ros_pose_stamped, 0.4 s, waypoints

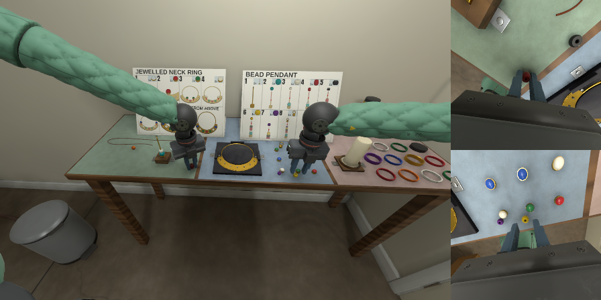R 578 -197 40, 0 0 -100, 5 -100 0, 30. L 578 192 14, 0 0 -100, 56 -83 0, 16. Head 7 41. Camera 145 10 488, 75 9 -66, 12 -99 0
right_pose: {position: {x: 0.5780, y: -0.1975, z: 0.0400}, orientation: {x: -1.000, y: -0.026, z: 0.001, w: 0.000}}
right_gripper: {position: 0.0297}
left_pose: {position: {x: 0.5783, y: 0.1924, z: 0.0141}, orientation: {x: -0.957, y: -0.290, z: -0.001, w: 0.000}}
left_gripper: {position: 0.0158}
head: {pan: 0.120, tilt: 0.709}

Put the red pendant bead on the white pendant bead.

right_pose: {position: {x: 0.5782, y: -0.1975, z: 0.0400}, orientation: {x: -1.000, y: -0.026, z: 0.001, w: 0.000}}
left_pose: {position: {x: 0.5822, y: 0.2049, z: 0.1337}, orientation: {x: -0.957, y: -0.290, z: -0.001, w: 0.000}}
left_gripper: {position: 0.0099}
